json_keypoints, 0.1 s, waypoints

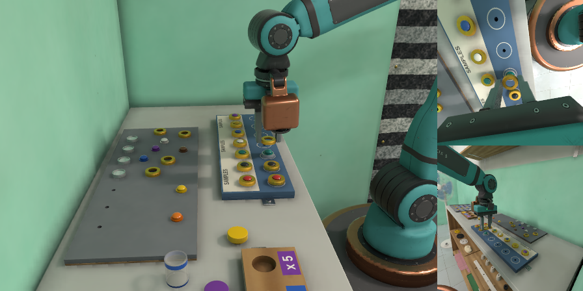R 419 137 65, 0 0 -100, -98 -19 0, 32. Camera 401 948 414, 14 -90 -42, -99 -15 -2
{"arm": {"points": [419.2, 136.9, 184.5, 445.0, 141.8, 64.5, 393.6, 132.1, 64.5]}}

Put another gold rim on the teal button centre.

{"arm": {"points": [419.8, 136.9, 165.8, 429.2, 138.5, 45.7, 409.6, 134.7, 45.8]}}
